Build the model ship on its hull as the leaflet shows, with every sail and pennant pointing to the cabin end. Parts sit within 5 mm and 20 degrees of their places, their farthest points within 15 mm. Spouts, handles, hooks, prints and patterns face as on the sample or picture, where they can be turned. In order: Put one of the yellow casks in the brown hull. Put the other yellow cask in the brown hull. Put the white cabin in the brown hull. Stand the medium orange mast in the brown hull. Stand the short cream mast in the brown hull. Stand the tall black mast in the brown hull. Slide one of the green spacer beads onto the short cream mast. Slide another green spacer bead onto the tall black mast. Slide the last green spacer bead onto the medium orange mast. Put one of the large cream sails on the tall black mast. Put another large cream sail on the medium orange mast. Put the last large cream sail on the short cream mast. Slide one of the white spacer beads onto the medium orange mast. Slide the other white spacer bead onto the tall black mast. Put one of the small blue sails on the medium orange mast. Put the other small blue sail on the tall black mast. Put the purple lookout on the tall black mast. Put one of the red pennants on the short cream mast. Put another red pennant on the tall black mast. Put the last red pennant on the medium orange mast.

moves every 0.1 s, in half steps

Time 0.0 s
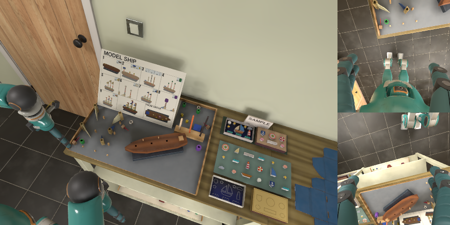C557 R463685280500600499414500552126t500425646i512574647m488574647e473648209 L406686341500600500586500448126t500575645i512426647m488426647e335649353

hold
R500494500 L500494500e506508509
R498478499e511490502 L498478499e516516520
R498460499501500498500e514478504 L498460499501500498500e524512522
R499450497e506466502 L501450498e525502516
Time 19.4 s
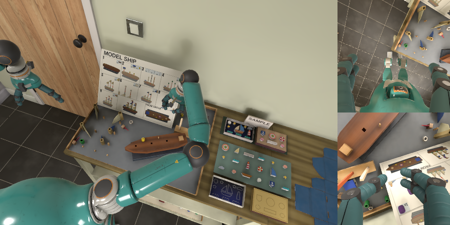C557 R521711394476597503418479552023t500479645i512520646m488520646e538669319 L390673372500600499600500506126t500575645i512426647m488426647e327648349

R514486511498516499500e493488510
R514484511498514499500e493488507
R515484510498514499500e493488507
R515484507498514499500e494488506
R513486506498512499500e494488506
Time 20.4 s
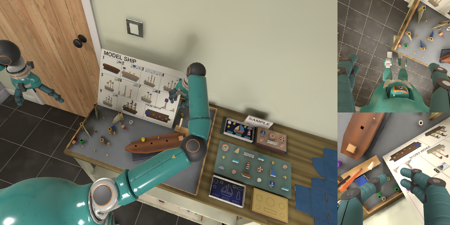C557 R528703398479598505431481570023t500479645i512520646m488520646e535664322 L390673372500600500600500506126t500575645i512426647m488426647e327649349

R506494502498506499500
R503494502
R502498501501502498500
hold
R500500500500500500500
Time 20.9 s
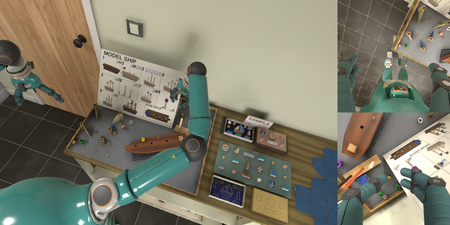C557 R529703398480598506432482571023t500479645i512520646m488520646e534663322 L390673372500600499600500506126t500575645i512426647m488426647e327649349

hold
hold
R513502501
R531506503
R551514507
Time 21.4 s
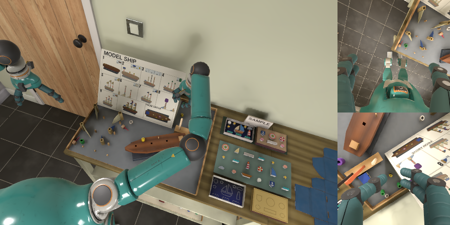C557 R532703398480598506432482571023t500479645i512520646m488520646e534663323 L390673372500600499600500506126t500575645i512426647m488426647e327648349

R564522511
R571536512
R568550513
R558564514
R544574517
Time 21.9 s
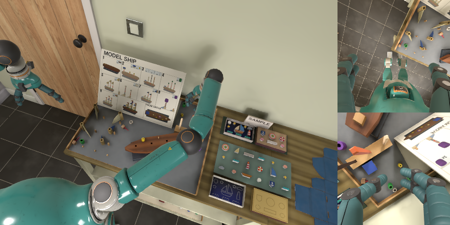C557 R550716401480598505432482571023t500479645i512520646m488520646e532667330 L390673372500600500600500506126t500575645i512426647m488426647e327648349

R526582519e490522527
R508584524e490526527
R489578528e490526522
R473574530
R460564532
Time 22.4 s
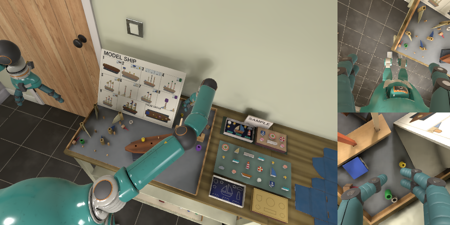C557 R549737408480598505432482571023t500479645i512520646m488520646e529674337 L390673372500600499600500506126t500575645i512426647m488426647e327649349

R457556529
R464544522
R475530513
R488514504
R496504502
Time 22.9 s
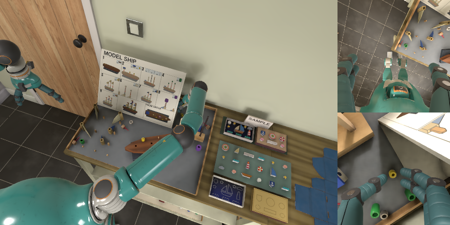C557 R542746412480598505432482571023t500479645i512520646m488520646e528678340 L390673372500600499600500506126t500575645i512426647m488426647e327649349

hold
R500500500
hold
hold
R503502499
R503506499501500503500
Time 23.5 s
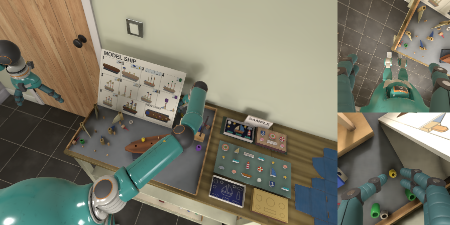C557 R542746412480598506432482571023t500479645i512520646m488520646e528678340 L390673372500600499600500506126t500575645i512426647m488426647e327649349

R503514499
R502520501500500500500
R500526500
R498528499
R498518499
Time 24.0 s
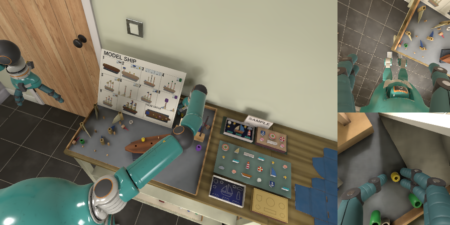C557 R542752412480598506432482571023t500479645i512520646m488520646e528681340 L390673372500600499600500506126t500575645i512426647m488426647e327649349

R499506502
hold
Rt500504500i500496500m500495500
hold
Ri500496500m500495500
Rt500503500i500496500m500495500
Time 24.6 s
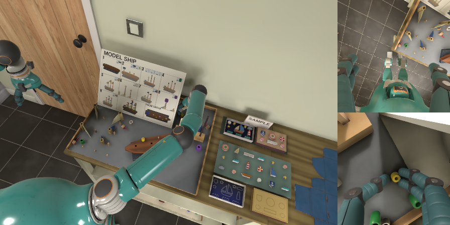C557 R542752412480598506432482571016t500483645i512517646m488516647e528681341 L390673372500600499600500506126t500575645i512426647m488426647e327649349

Rt500503501i500496500m500495500
Rt500503501i500496500m500495500
Rt500503501i500496500m500495500
Rt500499500i500501500m500495500
Ri500501500m500494500
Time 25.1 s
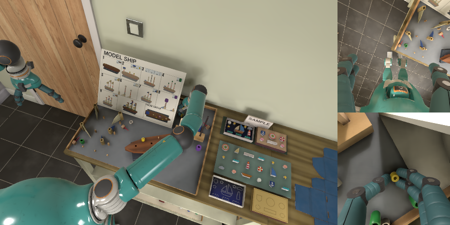C557 R542752412480598506432482571008t500486646i512513647m488510647e528681341 L390673372500600500600500506126t500575645i512426647m488426647e327649349

Rt500502499i500499499m500498499
Rt500506499i500495499m500498499
Rt500509497i500492498m500498498
Rt500509497i500491498m500495498
Rt500507497i500492497m500496498
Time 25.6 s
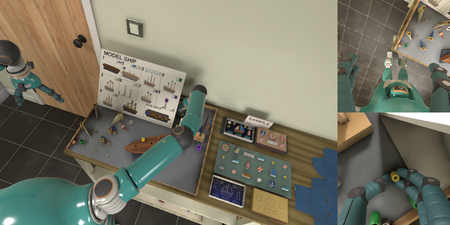C557 R542752412480598506432482571004t500489645i512513647m488507646e528681341 L390673372500600499600500506126t500575645i512426647m488426647e327649349

Rt500505498i500493497m500498499
hold
hold
R503484499
R506464499
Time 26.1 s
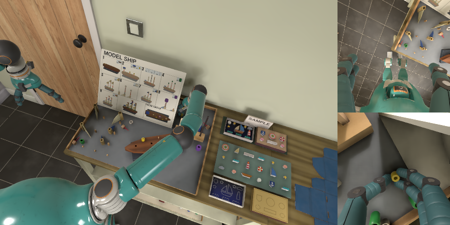C557 R542751412480598506432482571004t500489645i512513647m488507646e528681340 L390673372500600499600500506126t500575645i512426647m488426647e327649349

R517442496
R532428492
R545418486
R550414482t500506498i500492497m500497499
R544410476t500507498i500491497
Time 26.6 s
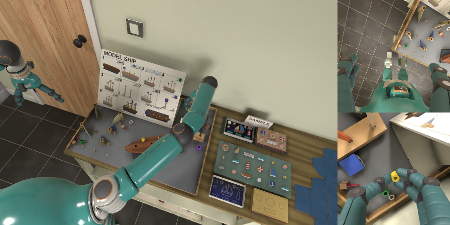C557 R551732410479598506432481571004t500489645i512513647m488507646e526676341 L390673372500600499600500506126t500575645i512426647m488426647e327649349

R530410472t500507497m500496498
R506416468m500497499e510452473
R484426466i500491496
R462440463498506499500
R442448465497518498500
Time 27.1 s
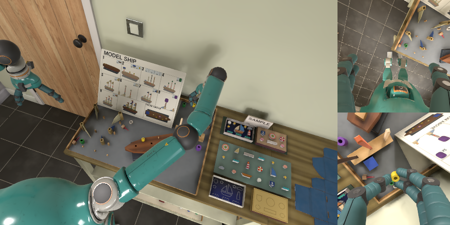C557 R552712402480598506433481572004t500489645i512513647m488507646e530665332 L390673372500600499600500506126t500575645i512426647m488426647e327649349

R427454465496528500500
R416462464496532500500
R407466463494534498500
R403470466494536498500
R401472465494536501500
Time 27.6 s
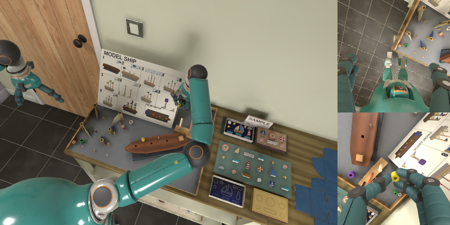C557 R528700392485599508457486589004t500489645i512512646m488507646e537663316 L390673372500600499600500506126t500575645i512426647m488426647e327649349

R402476463494534501500
R404478461496534500500
R406480458496536500500
R417482451496536500500
R450492437494536501500
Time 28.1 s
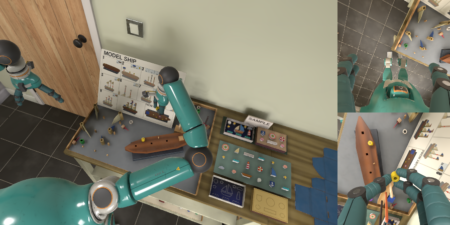C557 R503695382489599509487490599004t500489645i512512646m488507646e538663312 L390673372500600499600500506126t500575645i512426647m488426647e327649349

R486510429496536502500
R525542443497536501500
R547570464497534501500e522538440
R546588480497534501500t500505498i500493497m500499499
R534594488497530501500
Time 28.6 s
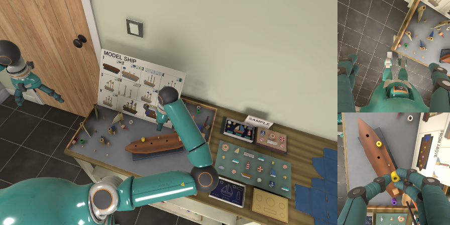C557 R507705369491599510516492598004t500489645i512512646m488507646e543671298 L390673372500600499600500506126t500575645i512426647m488426647e327649349

R522592493498518499500m500499500
R512580496500506500500i500492497
R506562499
R503542499i500493497m500498499
R500520500i500493498
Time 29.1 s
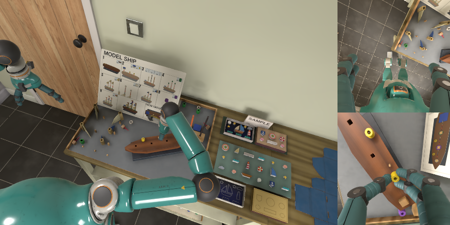C557 R512726368493599510528493596004t500488645i512512646m488508647e544673293 L390673372500600499600500506126t500575645i512426647m488426647e327649349

hold
R500500500
hold
R498500499498500499500
R491502499496500495500
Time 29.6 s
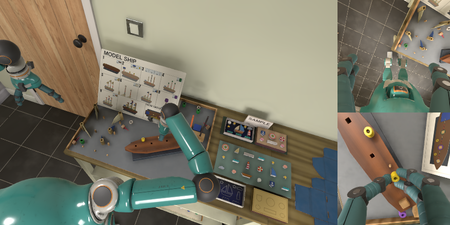C557 R512727367493599509528493596004t500488645i512512647m488508646e544673293 L390673372500600499600500506126t500575645i512426647m488426647e327649349

R483504496494500494500
R482506495493500493500
R483506496493500493500
R489508498
R496510500
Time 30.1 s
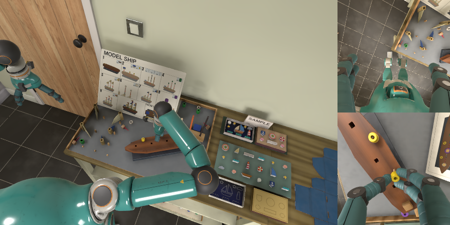C557 R508729367499600504527496596004t500488645i512513647m488508646e543671298 L390673372500600499600500506126t500575645i512426647m488426647e327649349

R500510500
R500510500
R500514500
R500516500
hold
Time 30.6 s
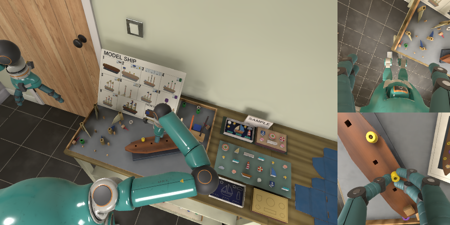C557 R508732367498600504527496596004t500488645i512513647m488508646e543671298 L390673372500600499600500506126t500575645i512426647m488426647e327649349

hold
hold
R500504500
R500508500
R500510500
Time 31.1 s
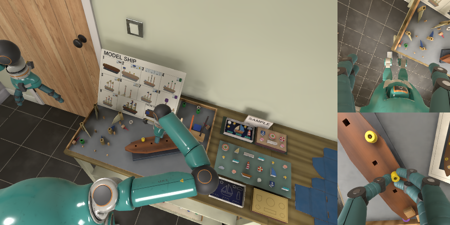C557 R508733367498600504527496596004t500488645i512513647m488508646e543671298 L390673372500600499600500506126t500575645i512426647m488426647e327649349

R500508500
R500506500
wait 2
Rt500503499i500494498m500499500
Rt500501500i500498499m500499500
Rt500499500i500501500m500501500
